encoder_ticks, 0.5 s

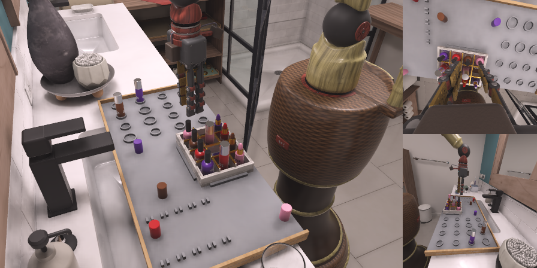R joints 3 3 28 97 1 52 -7, 543 -25 194, -1 1 -100, 5 -100 -1, 41. Torso joints 249. Base. Camera 874 585 648, -40 -67 -63, -86 52 0
2086,2077,2372,3156,2058,2636,1971,41,249,0,0,2048

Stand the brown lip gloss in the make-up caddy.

2216,2181,2357,3054,2049,2648,1706,41,249,0,0,2048
